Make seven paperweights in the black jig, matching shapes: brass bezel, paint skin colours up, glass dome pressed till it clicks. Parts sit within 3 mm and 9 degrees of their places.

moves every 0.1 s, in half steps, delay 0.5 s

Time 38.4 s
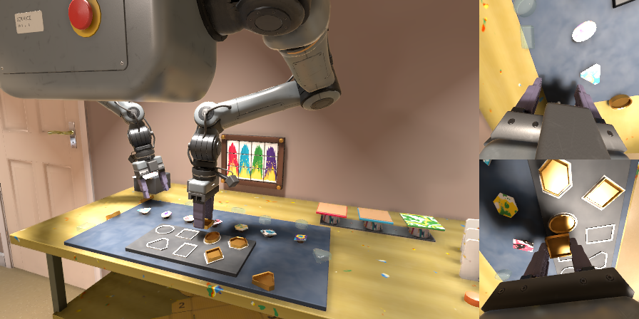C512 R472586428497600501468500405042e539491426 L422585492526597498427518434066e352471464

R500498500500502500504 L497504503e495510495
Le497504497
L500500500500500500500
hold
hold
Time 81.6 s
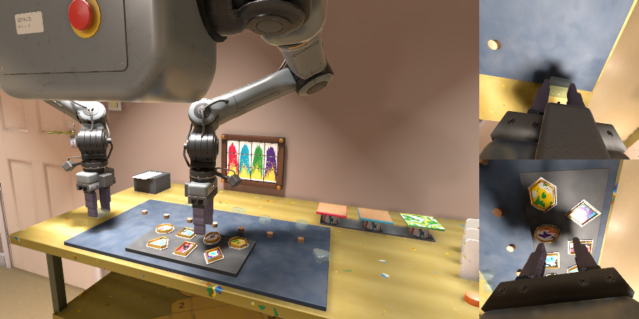C512 R483583421500600500485500401052e548479426 L402583441500600500466500406036e337478452

R577506570500476500500 L598500480e631508538
R575510571500476500500 L600502480e633498528
R571516570500476500500e513506489 L600504480e625504514
R564522562502478501500e511522488 L598508480e619500504
R546526539502480501500 L592516480e611496496
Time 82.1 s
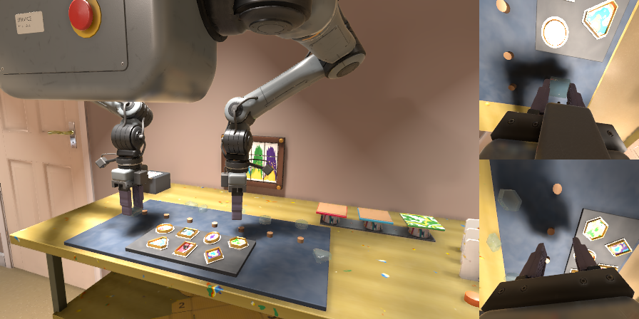C512 R504582441500600500508500400052e561470420 L430581436500600500466500406036e370485470

R523524523502482499500 L585520485e592504489
R508516510501490498500 L558522490e559514486
L531520493
L511514497
hold
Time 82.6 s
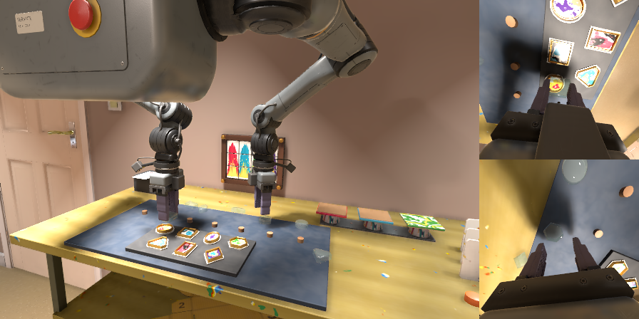C512 R522586457500600500527500404052e564471417 L454582431500600500466500406036e399485474

hold
hold
L500498500500498500500
R500502500 L500500500
R500516500 L500506500
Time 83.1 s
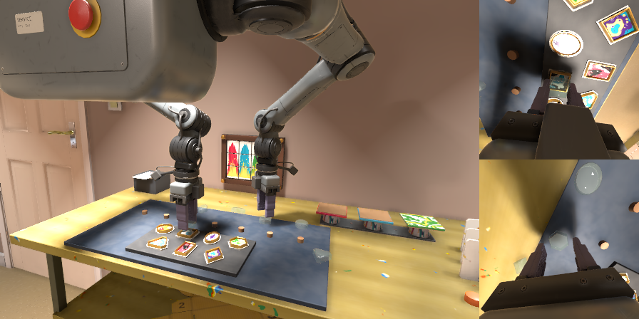C512 R523589459500600500533500406052e563472418 L466587428500600500466500406036e414488471

R499528502 L500514500
R499528502 L500516500
R500520500500500500460e499524496 L500514500
R500510500500500500460 L500514500
R500504500500500500460 L500516500
R499500502500500500460 L500520500
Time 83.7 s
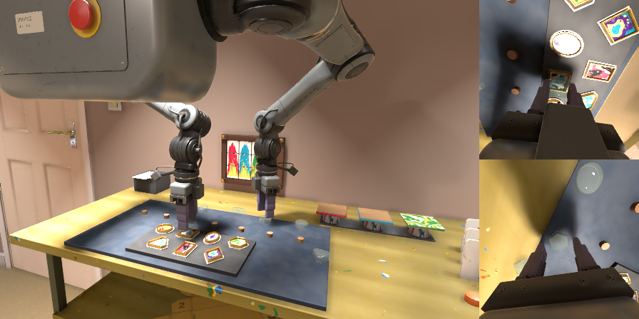C512 R523592459500600500533500406052e562475418 L466588429500600500467500406036e414489471

R500500500500500500490 L500526500
R501500498500500500490
R501500498500500500490
L498514499
L498504499
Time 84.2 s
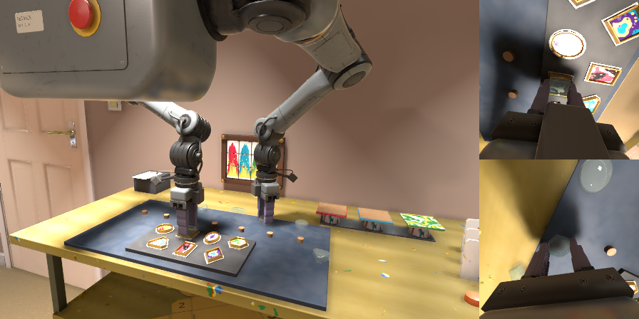C512 R523595459500600500533500406037e562478418 L466591428500600500467500406036e414490470

L498494499
L500488500
L500488500
hold
hold
hold
